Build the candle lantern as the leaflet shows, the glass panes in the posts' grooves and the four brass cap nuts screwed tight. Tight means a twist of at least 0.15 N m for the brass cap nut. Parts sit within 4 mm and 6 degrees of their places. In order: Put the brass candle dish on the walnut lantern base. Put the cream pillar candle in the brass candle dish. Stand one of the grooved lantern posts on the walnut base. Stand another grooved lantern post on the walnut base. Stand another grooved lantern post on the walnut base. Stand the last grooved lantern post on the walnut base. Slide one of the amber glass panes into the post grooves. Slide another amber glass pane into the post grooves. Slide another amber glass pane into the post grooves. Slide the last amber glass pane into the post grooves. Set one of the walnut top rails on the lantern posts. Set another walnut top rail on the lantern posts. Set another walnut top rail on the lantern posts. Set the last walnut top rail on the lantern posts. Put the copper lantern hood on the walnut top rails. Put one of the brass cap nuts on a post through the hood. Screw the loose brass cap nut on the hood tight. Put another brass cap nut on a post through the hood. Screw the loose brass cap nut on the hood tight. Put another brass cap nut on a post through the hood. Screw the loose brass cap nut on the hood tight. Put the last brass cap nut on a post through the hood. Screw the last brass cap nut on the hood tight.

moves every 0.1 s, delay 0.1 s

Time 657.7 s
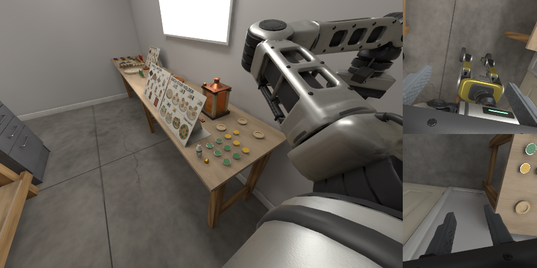C540 R604560343500600500418500558043e533513335 L430494263500600500582500557110e409473203 E465540

B468500501
B474500501
B480500500
B486500500
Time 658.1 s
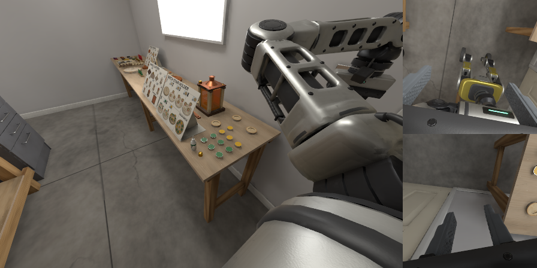C540 R604560343500600500418500558043e533513335 L430494263500600500582500557110e409473203 E465540

B492500500
hold
hold
hold
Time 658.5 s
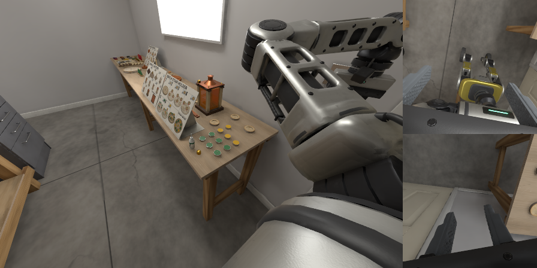C540 R604560343500600500418500558043e533513335 L430494263500600500582500557110e410473203 E465540

R500499500e500490497
Re500478492
Re501472489
Re502472488
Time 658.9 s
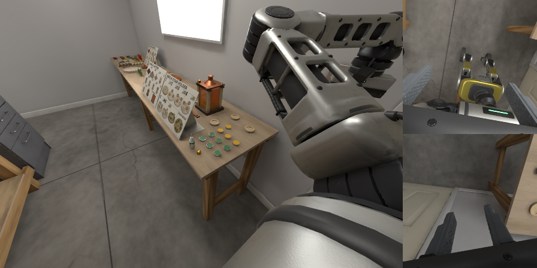C540 R604560343500600500418500558043e533505332 L430494263500600500582500557110e410473203 E465540

Re503472487
Re505473486
R493500502500494500503e499479487
R480500505500484500500e486487489
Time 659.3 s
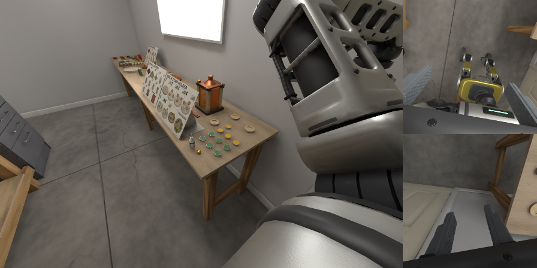C540 R603560344500600500416500555046e534494326 L430494263500600500582500557110e409473203 E465540

R467500509500475500495e475491489
R458499512500467500500e469492486
R455499513500463500500e467492484
R453500513500463500500e469493482
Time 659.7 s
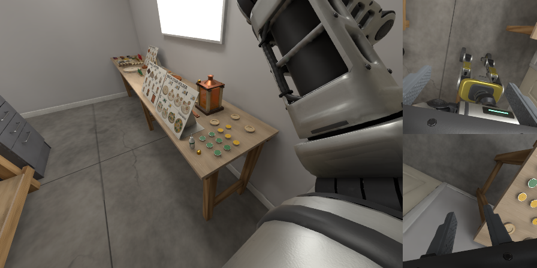C540 R587560348500600500401500512041e522490320 L430494263500600500582500557110e410473203 E465540

R453500513500463500500e471493481
R453500513500462500500e474494481
R453500513500462500500e477495481
R453500513500463500500
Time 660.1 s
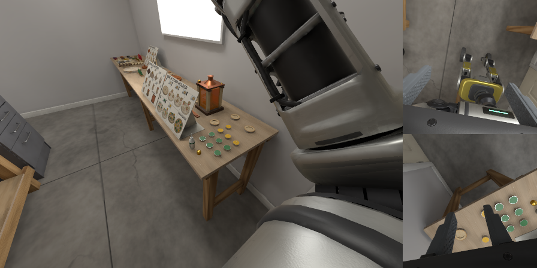C540 R566560354500600500410500457041e510488312 L430494263500600500582500557110e410473203 E465540

R453500513500463501500
R453500513500462501500
R453500513500462500500e487497485
R453500513500463500500
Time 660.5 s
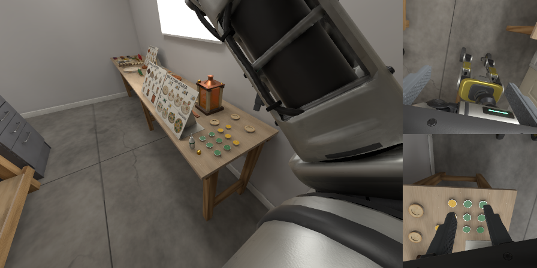C540 R546560359500600500447500415041e502487305 L430494263500600500582500557110e410473203 E465540

R453499513500463500500
R453500513500463501500
R453502513500462501500
R454505513500462500500e496502497
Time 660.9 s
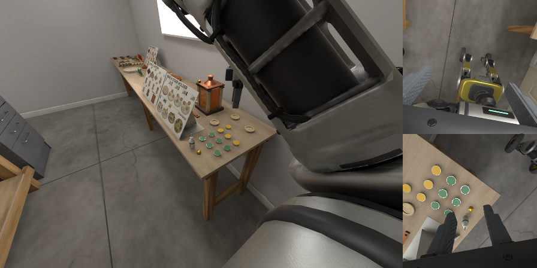C540 R525561365500600500501500400041e498488301 L430494263500600500582500557110e409473203 E465540

R455509513500463500500
R456514512500463501500
R459522511500463501500
R464530510500463500500
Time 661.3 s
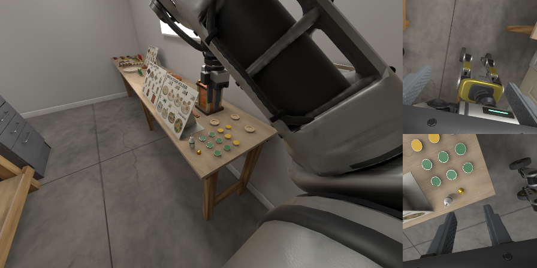C540 R506567370500600500555500416041e496492302 L430494263500600500582500557110e410473203 E465540

R471537509500462500500
R478542507500462501500
R485545504501463501500
R491547502501463501500
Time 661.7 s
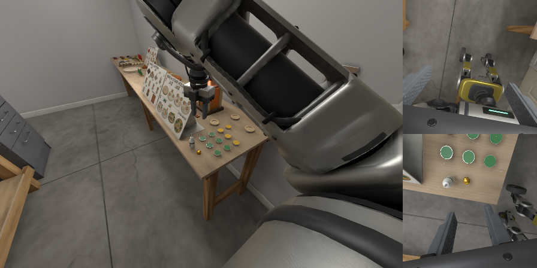C540 R496584373500600500591500459041e494500308 L430494263500600500582500557110e410473203 E465540

R495548502500462500500e497524513
R498548501500462500500e494529511
R500548500500463500500e494530509
R501547500501463501500e494533509
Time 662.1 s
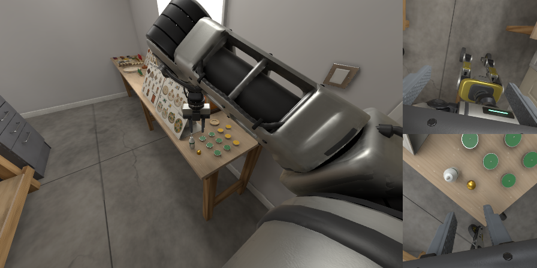C540 R495605374501600499599500514041e493511313 L430494263500600500582500557110e410473203 E465540

R501543500501466501500e494532506
R500535500500472500500e497527505
R500526500500481500500e500520505
R500520500500490500500e499518503
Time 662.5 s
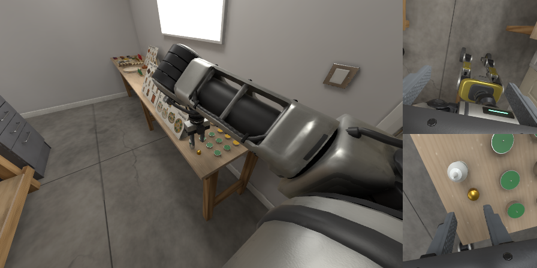C540 R495621374500600500585500553041e491523316 L430494263500600500582500557110e410473203 E465540

R500513500500496500500e497512498
hold
hold
hold
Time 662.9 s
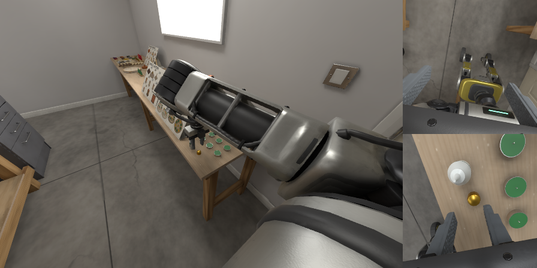C540 R495625374500600500583500556041e491527316 L430494263500600500582500557110e409473203 E465540

R500500500
R501506501
R504517504
R505526505e503524504
R503530503501500500500e502527502
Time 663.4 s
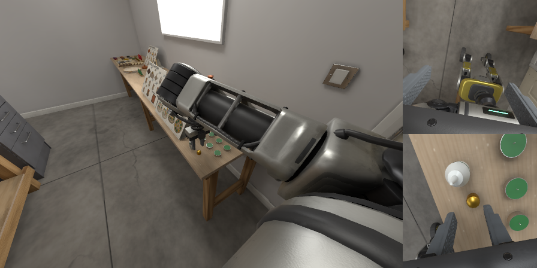C540 R496629375500600500583500556041e492533317 L430494263500600500582500557110e409474203 E465540

R501526500e503521503
R501517500e503513502
R500509501
hold
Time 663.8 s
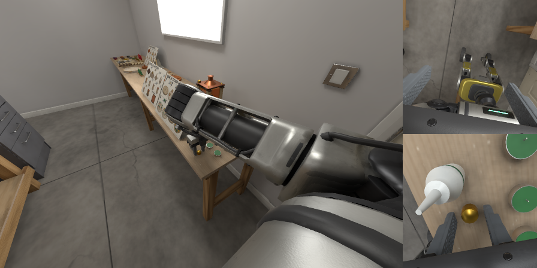C540 R497639375500600500583500556041e493540318 L430494263500600500582500557110e409473203 E465540

hold
R500500499
hold
R500500500500500501492
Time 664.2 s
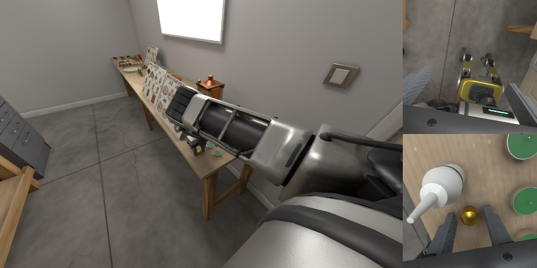C540 R497639375500600501583500556041e493540318 L430494263500600500582500557110e410473203 E465540

hold
R500500500500500500492
hold
R500500500500500500492
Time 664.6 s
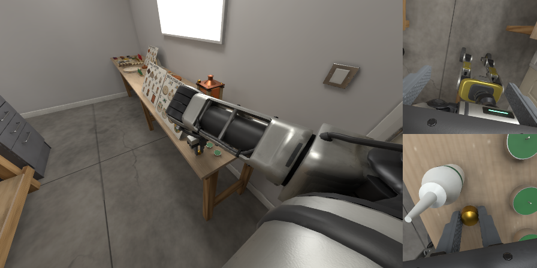C540 R496639375500600501583500556025e493539318 L430494263500600500582500557110e410473203 E465540

R500500500
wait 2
R500497500
R500492500
R500483500
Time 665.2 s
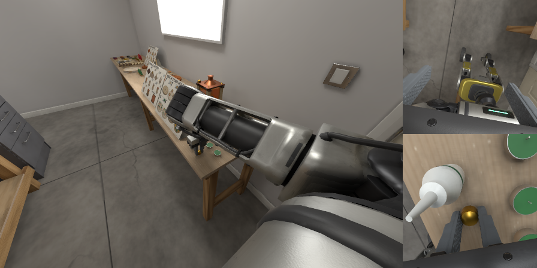C540 R497638375499600501583500556025e493538318 L430494263500600500582500557110e410473203 E465540

R500475500500499500500
R500465500500497500500
R500456500499495499500
R500449500499495499500
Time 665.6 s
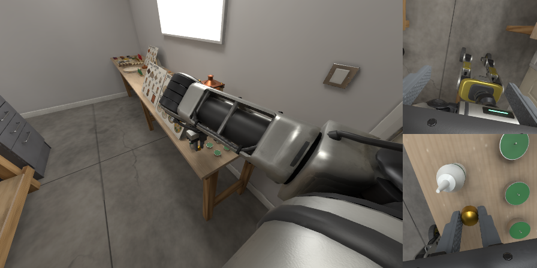C540 R496626375499600501581500558025e490528315 L430494263500600500582500557110e410473203 E465540

R500448500500495500500
R502448499500495500500
R506449497499495500500
R510450495499495500500
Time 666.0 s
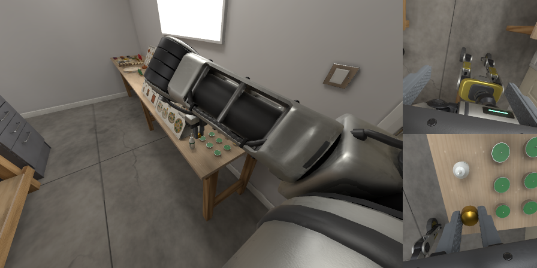C540 R497603375500600501576500564025e489514310 L430494263500600500582500557110e410473203 E465540

R517452493500495500500
R524457490500495500500
R532463486499495500500
R539471483499495500500e512471491
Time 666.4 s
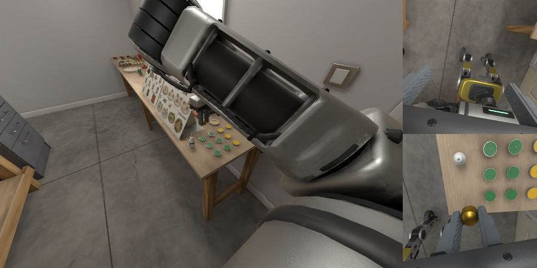C540 R506583371499600501571500570025e491501305 L430494263500600500582500557110e410473203 E465540

R543480481499495499500e514474494
R545488480500495499500
R547494480500495500500
R548497479500495500500
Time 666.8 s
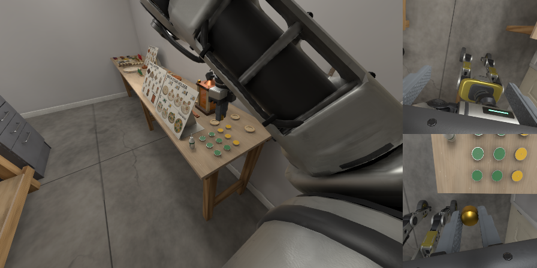C540 R524576363500600500566500575025e498491303 L430494263500600500582500557110e410473203 E465540

R548499479499495500500
R548500479499495499500
R548500479500495499500
R548499479500495500500
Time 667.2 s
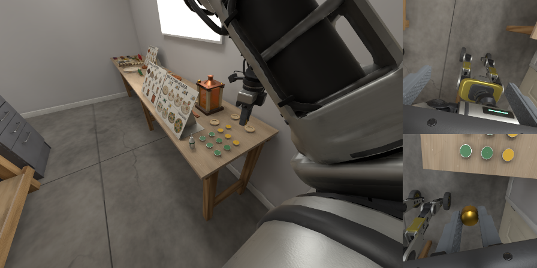C540 R545575354500600500560500580025e507484305 L430494263500600500582500557110e410473203 E465540

R548499479500495500500
R548500479500495499500
R547500479500495499500
R547500479500495500500
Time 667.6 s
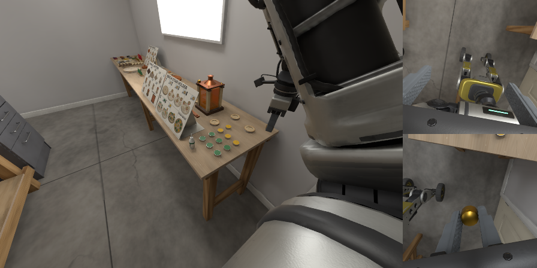C540 R566575345500600500554500584025e521479308 L430494263500600500582500557110e409473203 E465540

R548500479499495500500
R548500479499495499500
R548500479500495499500
R548499479500495500500
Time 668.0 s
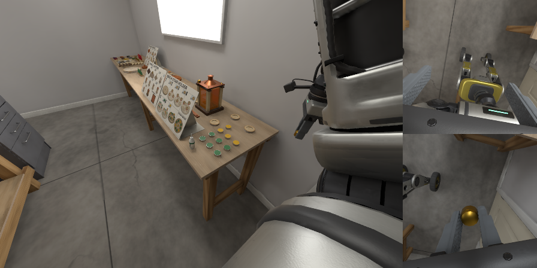C540 R587575335500600499547501588025e538476310 L430494263500600500582500557110e409473203 E465540

R548499479500495500500
R548500479500495499500
R548500479500495499500
R545500480500496499500
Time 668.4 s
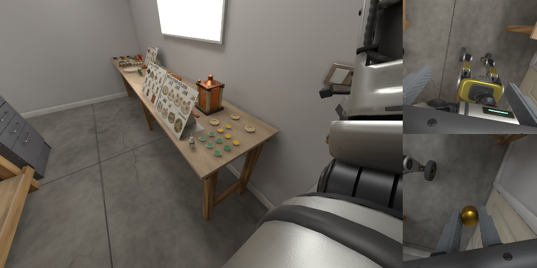C540 R608575326499600500540500592025e556476308 L430494263500600500582500557110e409473203 E465540

R540500482500496500500
R529500487
R514500494499499499500
hold
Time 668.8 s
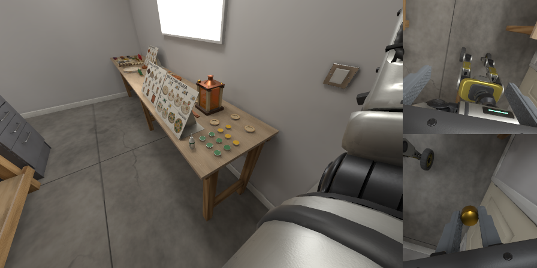C540 R622575319499600500536501593025e566477307 L430494263500600500582500557110e409473203 E465540

R499499501
hold
B502500500
B510500500
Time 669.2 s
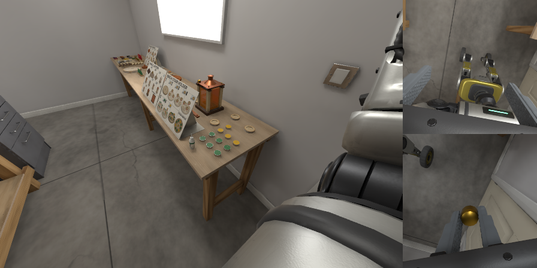C540 R623575320500600499535501594025e566477307 L430494263500600500582500557110e409473203 E465540

B521500500
R498500502500500500500 B533500500
B543500500
B552500500
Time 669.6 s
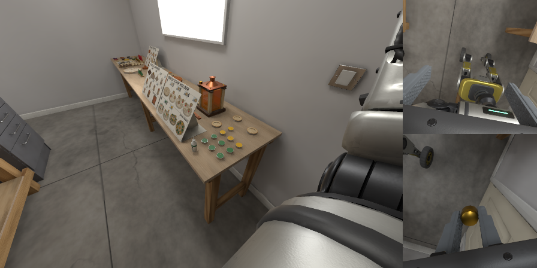C540 R622575320500600499535501594025e565477309 L430494263500600500582500557110e408473205 E465540

B558500500
B563500499
B566500499
B567500500
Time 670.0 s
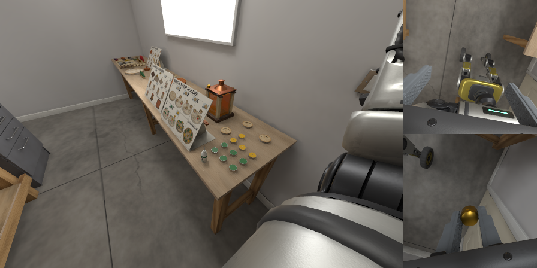C540 R623575320500600499535501594025e564477310 L430494263500600500582500557110e407473206 E465540

B565500500
B562500500
B557500500
B551500500
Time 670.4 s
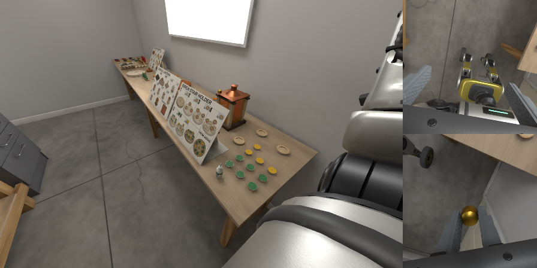C540 R623575320500600499535501594025e565477309 L430494263500600500582500557110e408473205 E465540

B542500500
B532500500
B521500500
B510500500
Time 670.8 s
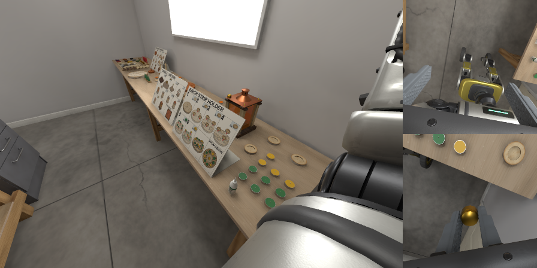C540 R623575319500600499535501593025e566477307 L430494263500600499582500557110e409473203 E465540

hold
hold
hold
hold
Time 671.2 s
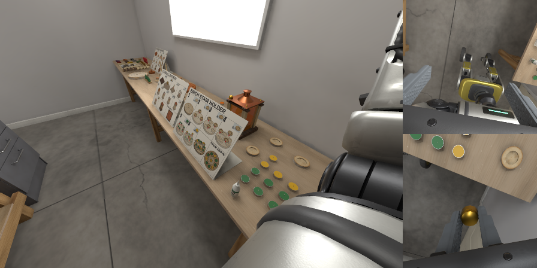C540 R623575320500600499535501594025e566477307 L430494263500600500582500557110e409473203 E465540

hold
hold
hold
hold
B506500500
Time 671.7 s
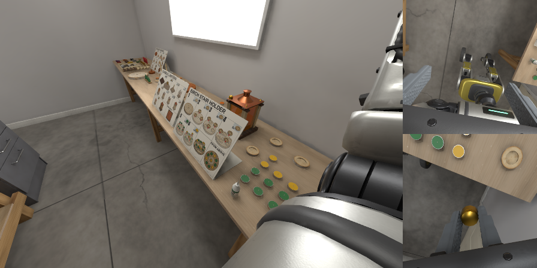C540 R623575320500600499535501594025e566477307 L430494263500600500582500557110e410473203 E465540

B515500500
B526500499
B535500499
B543500499
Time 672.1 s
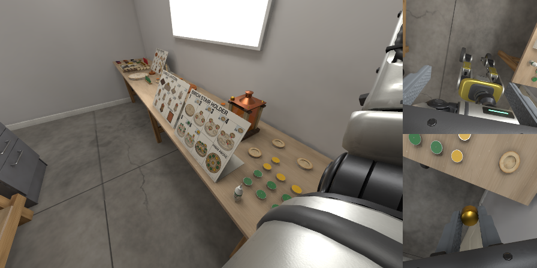C539 R622575320500600499535501594025e565477309 L430494263500600500582500557110e408473205 E465540

B550500499
B557500499
B562500499
B565500499
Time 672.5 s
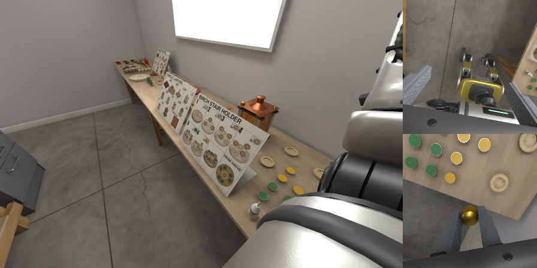C540 R622575320500600499535501594025e564477310 L430494263500600500582500557110e407473206 E465540

B568500499
B569500499
B569500498
B567500498
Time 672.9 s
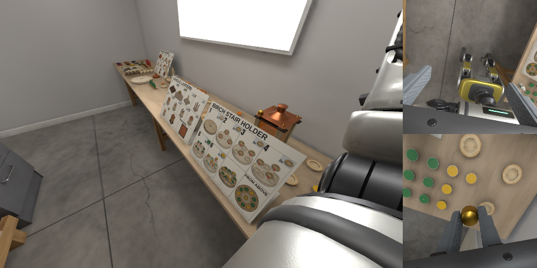C540 R623575320500600499535501594025e564477310 L430494263500600500582500557110e407473206 E465540

B563500499
B559500499
B554500499
B547500499
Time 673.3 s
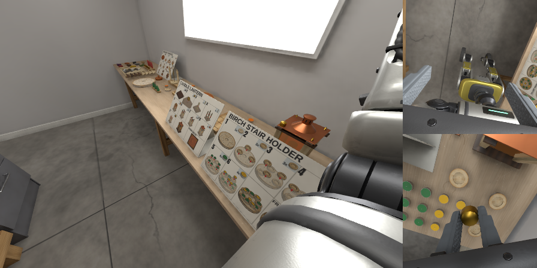C540 R623575320500600499535501594025e565477309 L430494263500600500582500557110e408473205 E465540

B539500499
B530500499
B521500500
B512500500
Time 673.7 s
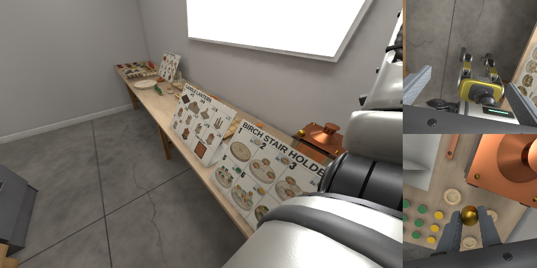C540 R623575319500600499535501593025e566477307 L430494263500600499582500557110e409473203 E465540

hold
hold
hold
hold
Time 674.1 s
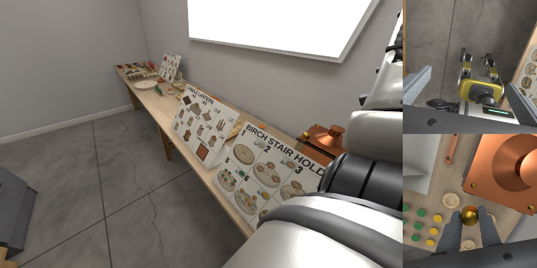C540 R623575320500600499535501594025e566477307 L430494263500600500582500557110e409473203 E465540

hold
hold
hold
R495504505
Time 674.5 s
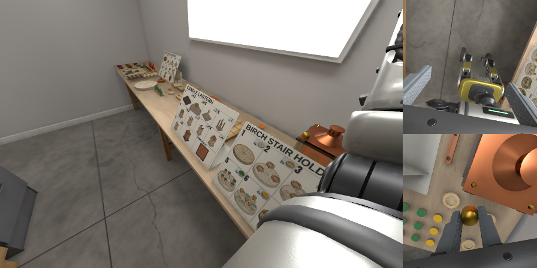C540 R623575320500600499535501594025e566477307 L430494263500600500582500557110e410473203 E465540

R491509510
R489512511
R489512511
R492509508
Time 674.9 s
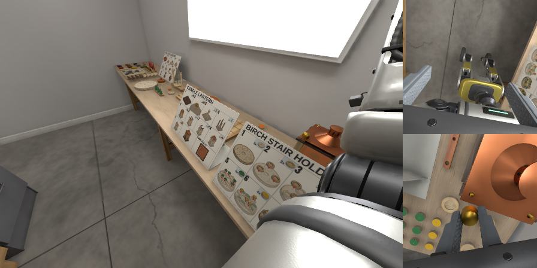C540 R619579323500600499535501593025e565479309 L430494263500600500582500557110e410473203 E465540

R495505506
R497502503
hold
R500500500
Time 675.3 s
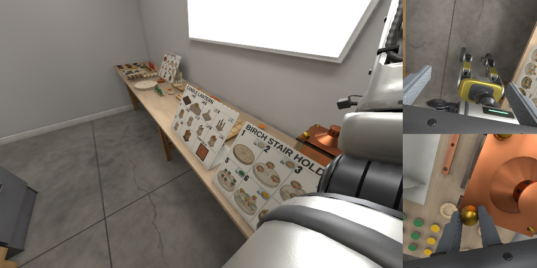C540 R617581326500600499535501594025e565479310 L430494263500600500582500557110e410473203 E465540

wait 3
R500500500
R500501500
R500502500
R500504500
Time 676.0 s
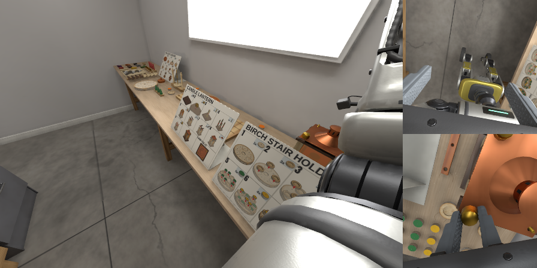C540 R617582326500600499535501593025e565480310 L430494263500600500582500557110e410473203 E465540

R500505500
R500504500
R500504500
R499505500
